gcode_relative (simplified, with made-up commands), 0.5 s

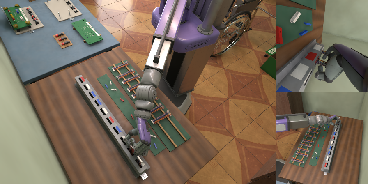R 587 583 869, 82 20 -54, -25 97 -3, 10, tips 18 27 104, 18 68 105, 7 36 87, -8 32 77, -18 32 69. Base. Camera 707 788 1593, -30 -50 -81, -90 43 7

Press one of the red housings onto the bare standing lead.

G91 G1 X-30.9 Y-10.5 Z5.5 A-1.9 B6.8 C8.0 S10.6
M100 (index) 0.0 1.0 0.1
